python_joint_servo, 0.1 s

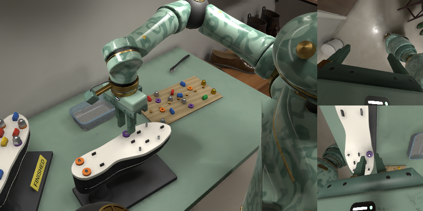R joints 116 29 -97 102 -111 106 -22, 483 -99 197, 0 1 -100, 87 -50 0, 27. L joints 126 13 70 109 23 116 14, 202 580 300, 0 0 -100, 0 -100 0, 110. Torso joints 258. Base. Camera 273 466 787, 16 -74 -66, -97 -23 2
right.servo_j([2.028, 0.503, -1.685, 1.782, -1.930, 1.854, -0.379])
right.gripper.move(0.027)
left.servo_j([2.204, 0.221, 1.215, 1.906, 0.408, 2.025, 0.243])
left.gripper.move(0.110)
torso.move(0.258)
base.move(0.000, 0.000, 0.000)

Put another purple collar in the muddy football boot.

right.servo_j([2.064, 0.596, -1.684, 1.818, -1.925, 1.895, -0.328])
right.gripper.move(0.031)
